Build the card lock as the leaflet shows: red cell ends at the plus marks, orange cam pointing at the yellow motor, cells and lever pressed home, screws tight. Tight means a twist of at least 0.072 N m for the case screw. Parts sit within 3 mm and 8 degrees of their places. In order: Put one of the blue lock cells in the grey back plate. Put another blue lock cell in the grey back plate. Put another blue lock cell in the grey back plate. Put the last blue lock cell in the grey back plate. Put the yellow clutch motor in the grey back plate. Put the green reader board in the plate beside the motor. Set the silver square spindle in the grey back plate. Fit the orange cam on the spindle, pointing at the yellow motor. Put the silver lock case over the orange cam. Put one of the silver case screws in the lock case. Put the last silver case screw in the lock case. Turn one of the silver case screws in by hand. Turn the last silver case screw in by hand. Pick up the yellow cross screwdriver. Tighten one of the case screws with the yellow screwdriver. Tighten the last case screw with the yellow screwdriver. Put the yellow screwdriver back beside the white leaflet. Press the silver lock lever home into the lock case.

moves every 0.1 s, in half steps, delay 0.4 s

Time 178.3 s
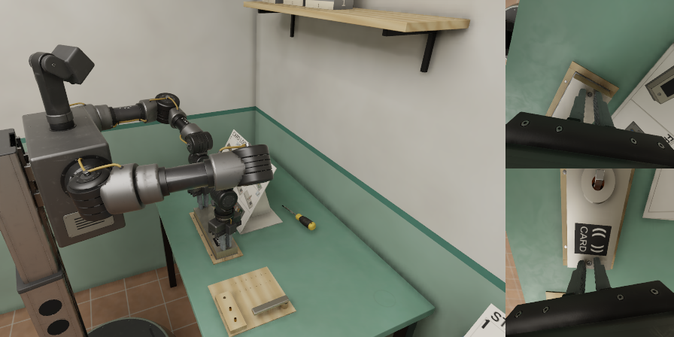C528 R475708486500600500566500575016e498601443 L448708547500600500567500574016e410613588

R500498500500460500500 L498500501500460500500
R500500500498484501500 L500500500500484500500
hold
hold
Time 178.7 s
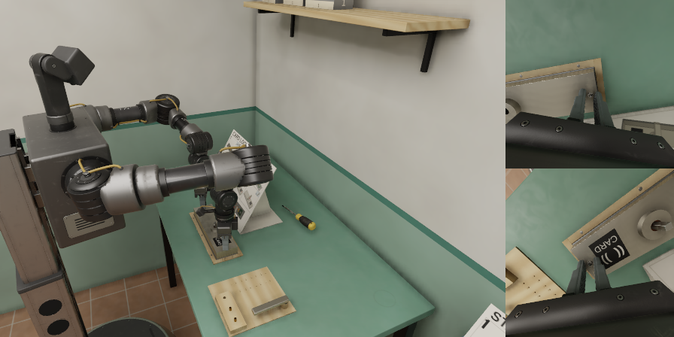C528 R475708486500600500489500599016e498602443 L448708547500600500491500600016e410615588

hold
R499500498500508500500 L500500500500508500500
R499500498500542500500 L500500500500542500500
R499500498500582500500 L500500500500582500500
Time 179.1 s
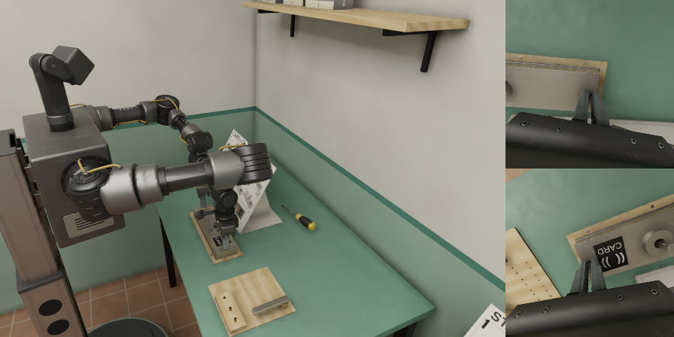C528 R475708486500600500471500596007e498601443 L447708548500600500472500596007e410616589

R500500500500612500500 L500500500500612500500e507478495
R500500500500624500500 L500500500500624500500
R500500500500628500500e503512492 L500500500500628500500e507468491
R500500500500630500500 L500500500500630500500
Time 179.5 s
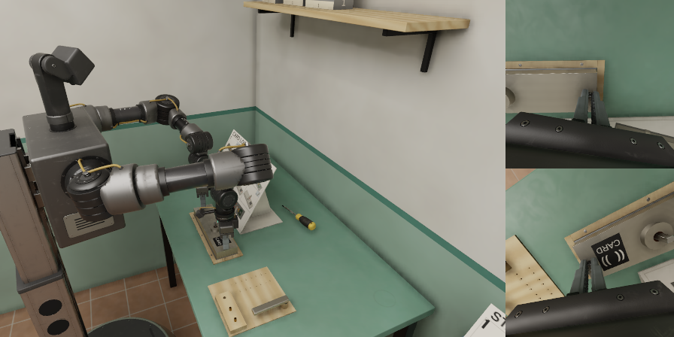C528 R475708486500600500488500599007e498602443 L447708548500600500490500599007e410615589

R500500500500630500500 L500500500500630500500
R500500500500630500500e501516493 L500500500500630500500
R500500500500630500500 L500500500500630500500e506470489
R500500500499630498500 L500500500500630500500
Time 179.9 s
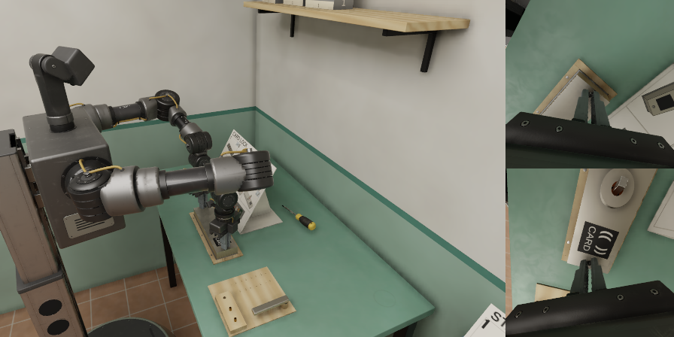C528 R475708486500600500566500575007e499605441 L447708548500600500568500574007e411610587

R500500500499630498500e502512499 L500500500500630500500e508468484
R500500500499630498500 L500500500500630500500
R502500499500632500500 L500500500500630500500
R502500499500630500500e500512496 L500500500500630500500e503484492
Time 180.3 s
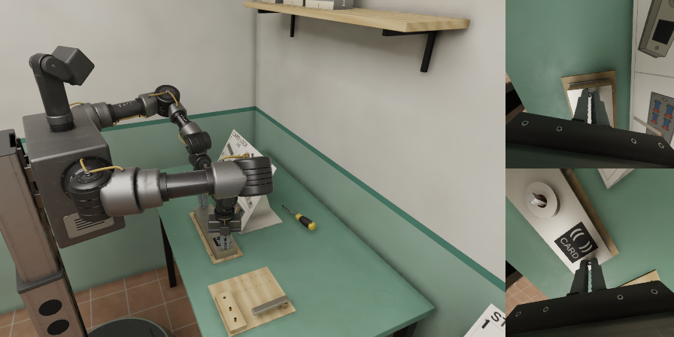C528 R475708486500600500600500496007e499608439 L447708548500600500600500495007e412605585

R502500499500630500500 L500500500500630500500
R502500499499628498500 L500500500500630500500e500500500
R502500499499630498500 L500500500500630500500
R502500499500630500500 L500500500500628500500e499504503
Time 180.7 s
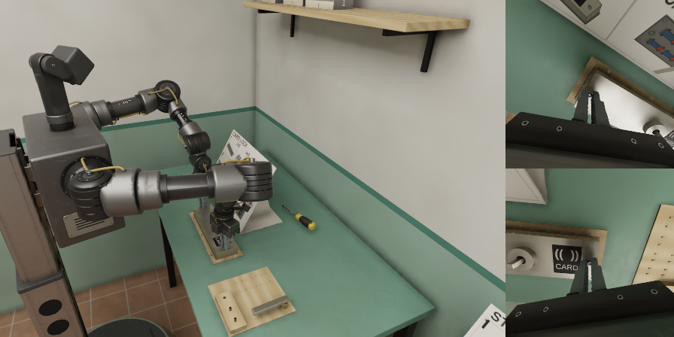C528 R475708486500600500560500420007e499611438 L447708548499600500558500419007e414599582

R502500499500630500500e501506497 L500500500500628500500e498504505
R502500499500630500500e500488504 L500500500500630500500e499504503
R502500499500630500500 L500500500500630500500e500498500
R501500497500628500500 L500500500500628500500e500498500
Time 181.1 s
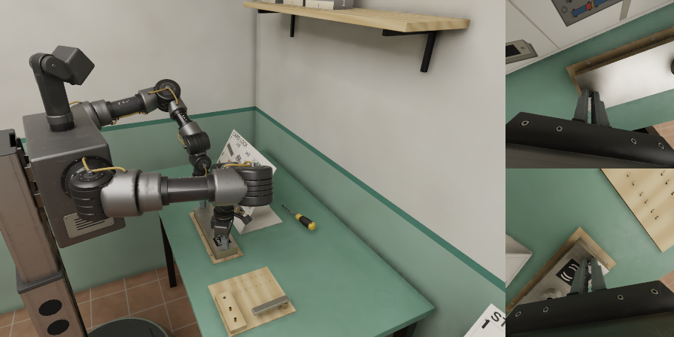C528 R475708486500600500476500403007e500613437 L447708548500600500474500403007e414598581

R501500497498628501500 L500500500500628500500e500498500
R501500497498632501500e501502502 L499500498500632500500e500498500
R501500497498632501500e499486509 L499500498500632500500
R501500497500626500500 L499500498500626500500
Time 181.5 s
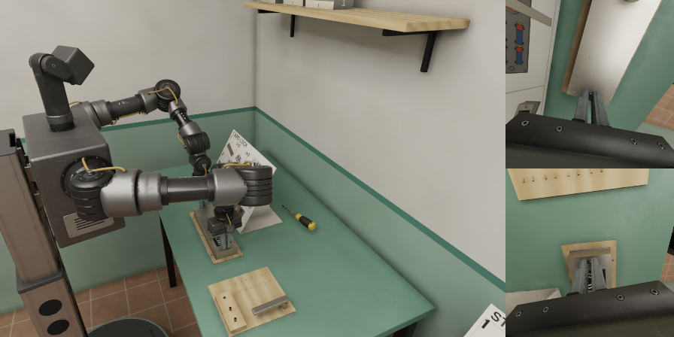C528 R475708486500600500410500457007e500613437 L447708548500600500409500459007e414599581

R499500498500604500500 L499500498500604500500
R499500498500574500500 L499500498500576500500
R499500498500540500500 L500500500500540500500
hold
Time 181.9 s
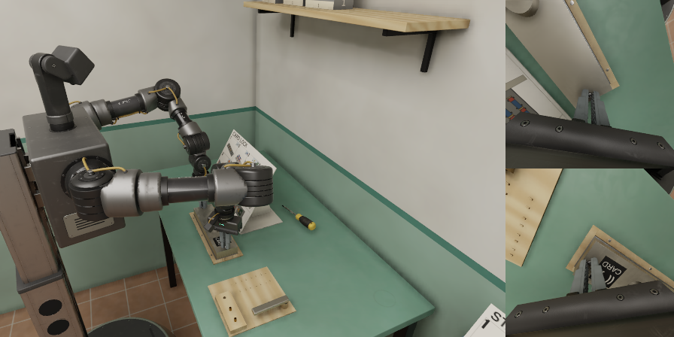C528 R475708486500600500410500543007e500613437 L447708548500600500410500544007e415598580

hold
L500500500500500500500
hold
R499500498498500501511 L500500500500500500511
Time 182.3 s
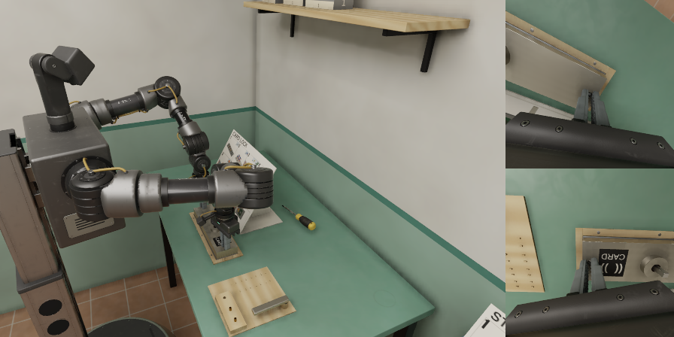C528 R475708486500600500437499578007e500614437 L447708548500600500439500579007e415594578

hold
hold
hold
hold
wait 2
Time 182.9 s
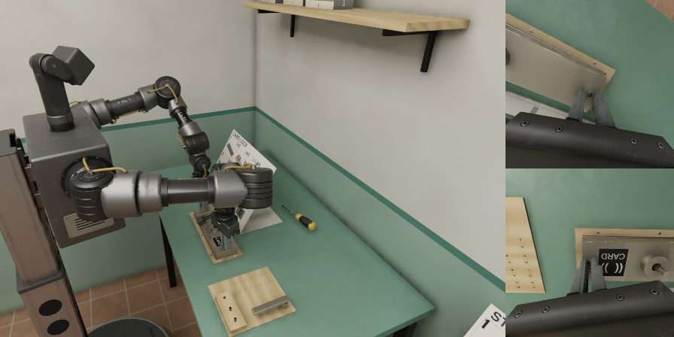C528 R475708486500600500438500578010e500614437 L447708548500600500439500579018e415595578

hold
R500486500500498500500 L499486498
R500466500500490500500e502468499 L498468501500496500500
R497430499500460500500e498430501 L490434508500484500500
R491404493500428500500e496398495 L480408519500470500500
R479402485500412500500e492400490 L459406541500458500500
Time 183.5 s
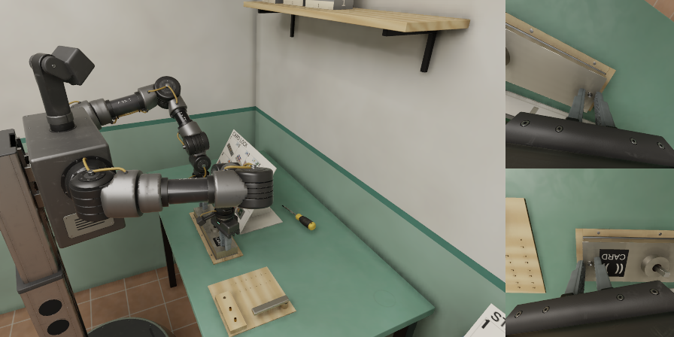C528 R475708486499600500438500578018e500614437 L447708548500600500439500579018e415595578

R466416475500414500500e490422487 L438422565500450500500
R455452469500426500500e494456490 L420452583500444500500
R454480467500440500500 L413474593498444501500e402494597
R465498473498462501500 L409490594499446503500e393522603
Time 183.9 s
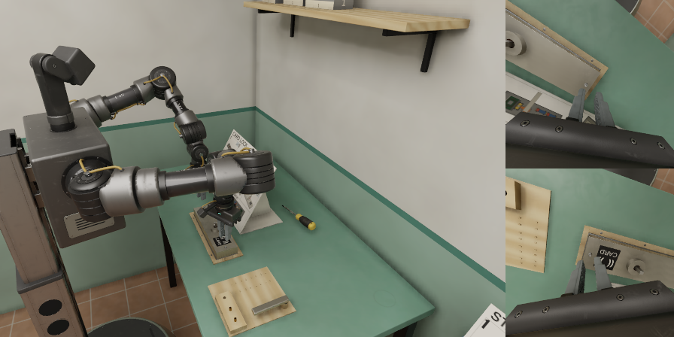C528 R475694485500600500416500554018e499603436 L445694550501600500429500570018e411586581

R478500483498480501500 L413498593501450502500e392534595
L423502580501458502500e404526572
L439500562500468500500
L462500538500480500500
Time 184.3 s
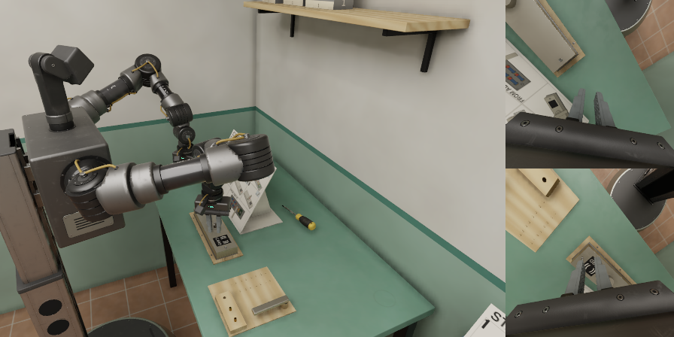C528 R466685479500600500400500509018e498591434 L429685566501600500408501539018e395578596

L481500521e472512516
Le489512509
L499500503501500502500
hold
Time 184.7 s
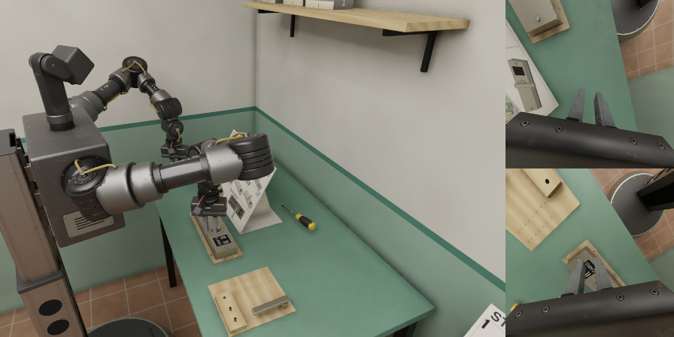C528 R464685478500600500400500504018e498591434 L415685581501600500401501513018e376583612

hold
R499500498 B501500501
B509500508
B524500520
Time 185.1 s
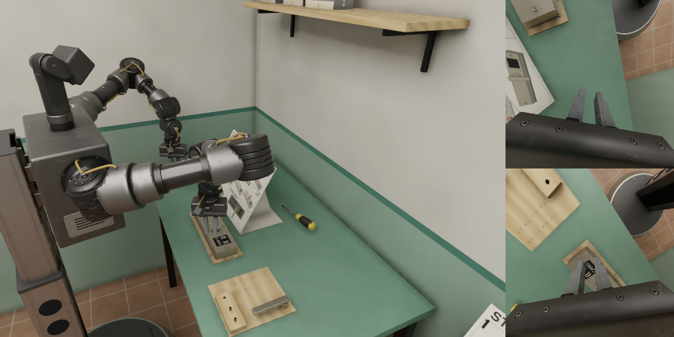C528 R464685478500600500400500504018e498591434 L414685583500600500401500511018e372584614

L502504504 B539501532
R506504510 B548502540
B550502542
R500500504 L499500503 B546502537
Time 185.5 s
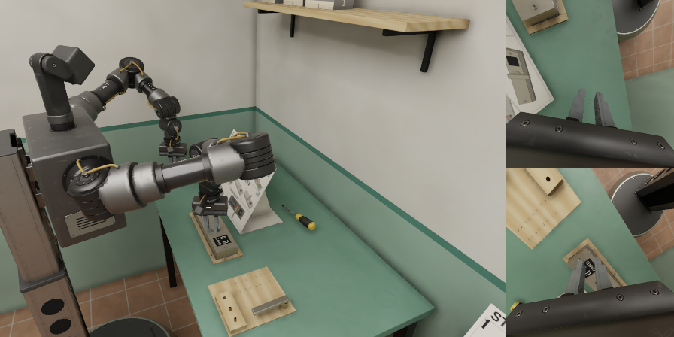C528 R466685480500600500400500502018e500591436 L414685584500600501400500510018e372584615

B536501529
B519500515
R496498491 L500496494
hold
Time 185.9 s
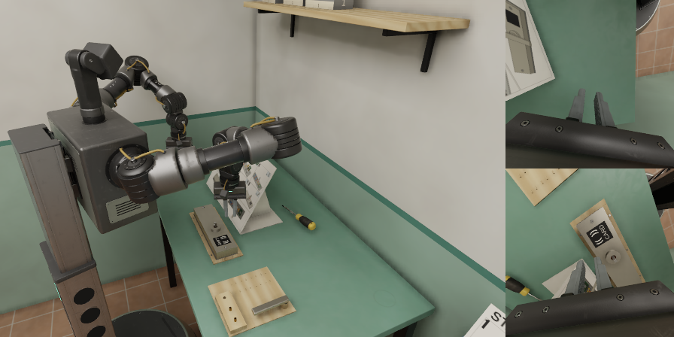C528 R481686506500600499400500491018e517591463 L417686604500600500400499498018e371584627

L498496494
hold
hold
hold
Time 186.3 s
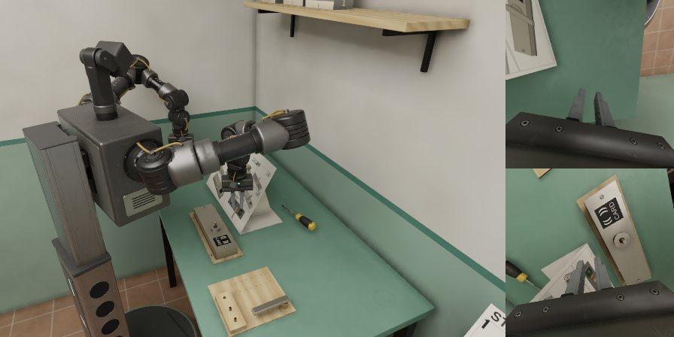C528 R485685515500600499401500486018e525591478 L417686610500600500400500494018e370584633

hold
R498496496
R499486498
R501470502500498500500
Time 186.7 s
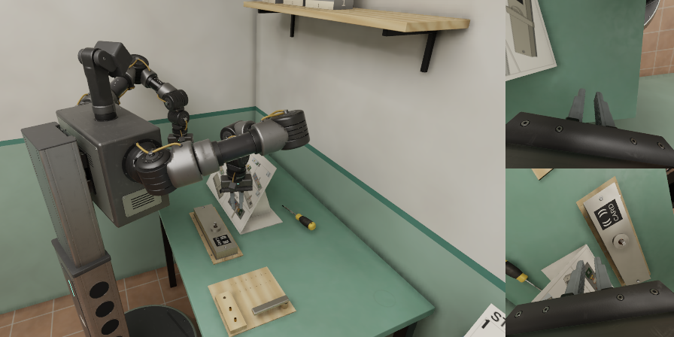C528 R485685515500600500401500487018e525591478 L417686610500600500400500494018e370584633

R503436503500494500500e488434481
R508404503500490500534e478400468
R517380504500488500500e474392452
R526374506500488500500e474408444
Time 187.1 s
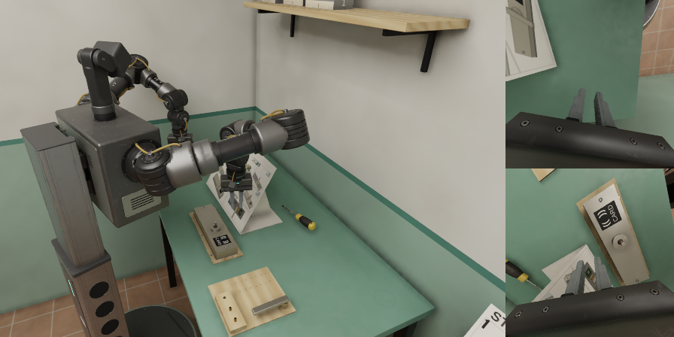C528 R484684514500600500401500486018e525591477 L417685609500600500400500494018e370584633

R545382514500488500500e472418444
R565392521500486500500e467424451
R590418528498486501500e474446470
R605444534498486501500e478464490
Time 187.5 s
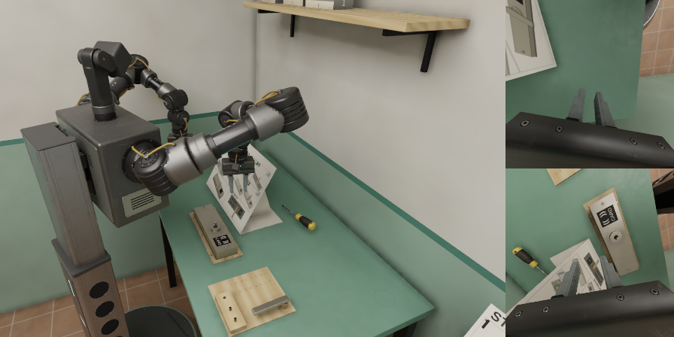C528 R487664515500600500402500480045e522575471 L416685609500600500400500494018e370584633

R619472537500486500500e485478511
R625490539501484497500e491492525
R626502538501484497500e497508540
R626510538499486498500e503524553
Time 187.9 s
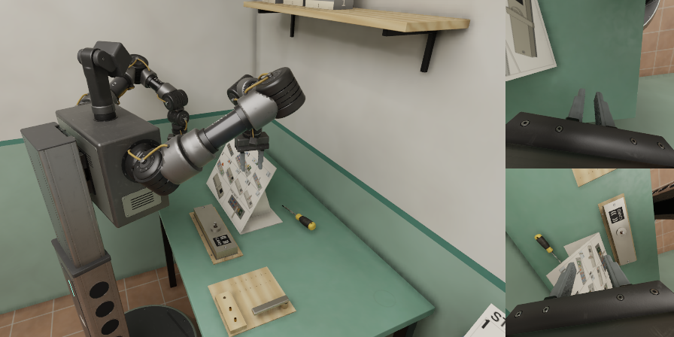C528 R501645520499600500404499471052e516560462 L416685609500600500400500494018e370584633

R624530537499486498500
R612556534501486497500
R590588528501486497500
R569608521501486497500e527584545
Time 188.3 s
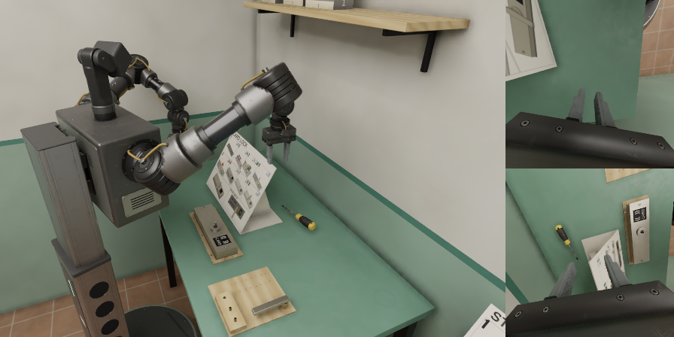C528 R525643527499600500408499461052e514558466 L417685609500600500400500494018e370584633

R547624513499486498500e533600532
R529632507499488498500e533604521
R515634505501492497500e529600512
R505630502501494497500e523596508
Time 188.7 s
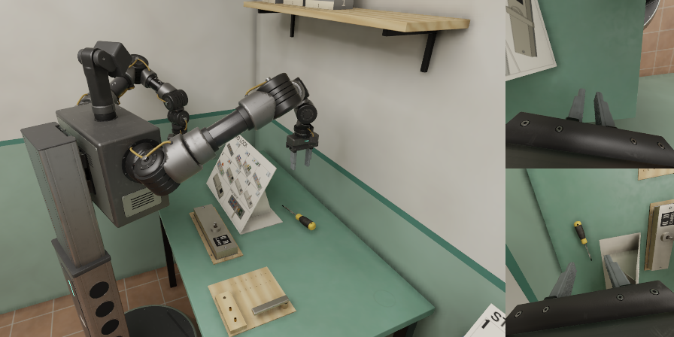C528 R545654534499600500412499452052e516567478 L417685609500600500400500494018e370584633

R500610500e517584504
R497588499e510570504
R499552498
R497528499
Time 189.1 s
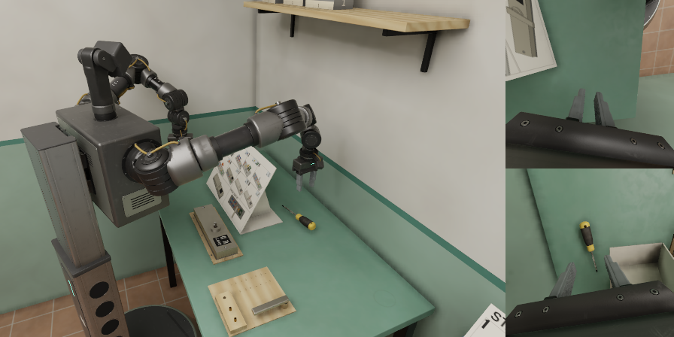C528 R551679535499600500416500446052e522587483 L417685609500600500400500494018e370584633

R500508500
R498504501
hold
hold
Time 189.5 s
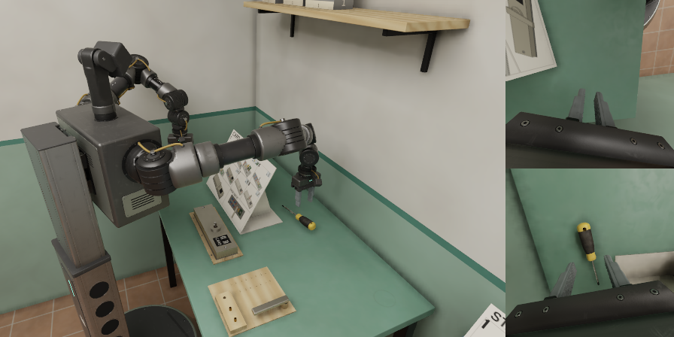C528 R551694535500600500416500445052e524600484 L417685609500600500400500494018e370584633

hold
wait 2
R502508499
R504520498
R504546498
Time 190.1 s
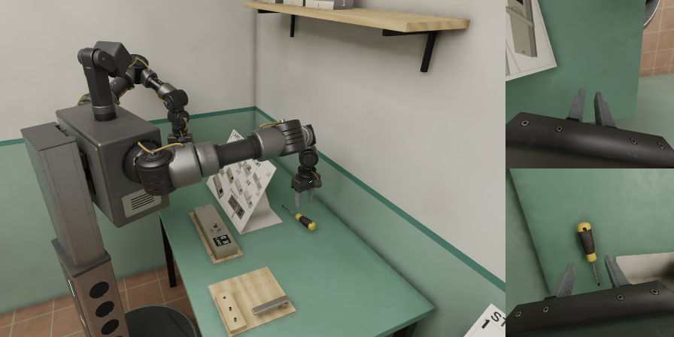C528 R550695535500600500416500445052e524601484 L417685609500600500400500494018e370584633

R502566499498498501500
R500578500
R500576500
R500558500
R500538500
